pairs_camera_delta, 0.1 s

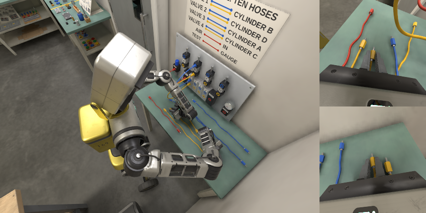R 364 331 917, 49 86 16, -81 52 -28, 15. L 91 23 1127, -52 -13 84, 71 -61 35, 14. Base. Camera 986, -5 -53 -84

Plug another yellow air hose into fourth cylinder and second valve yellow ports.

R: position x=-5 y=-5 z=-11 grip=-15 | L: position x=-6 y=-4 z=-13 grip=-14 | base forward=+0 left=+0 turn_left=+0.0
